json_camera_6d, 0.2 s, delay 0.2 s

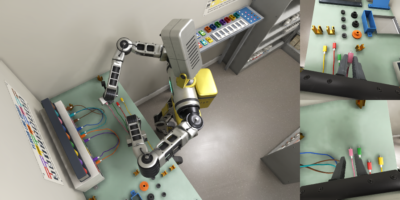R -293 -3 1346, -32 14 94, 76 -55 34, 25. L -58 300 1152, 17 90 39, -94 27 -20, 14. Base. Camera 1277, 5 -48 -88
{"right": {"position": [-0.293, -0.003, 1.346], "rotation": [-0.567, -0.821, -0.066, 0.760, -0.552, 0.343], "gripper": 0.025}, "left": {"position": [-0.058, 0.300, 1.152], "rotation": [0.281, 0.332, -0.900, -0.944, 0.266, -0.197], "gripper": 0.014}, "base": [0.000, 0.000, 0.000]}

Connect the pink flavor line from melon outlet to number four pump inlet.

{"right": {"position": [-0.293, 0.005, 1.359], "rotation": [-0.522, -0.852, -0.047, 0.800, -0.508, 0.320], "gripper": 0.025}, "left": {"position": [-0.058, 0.300, 1.152], "rotation": [0.281, 0.332, -0.900, -0.944, 0.266, -0.197], "gripper": 0.000}, "base": [0.000, 0.000, 0.000]}
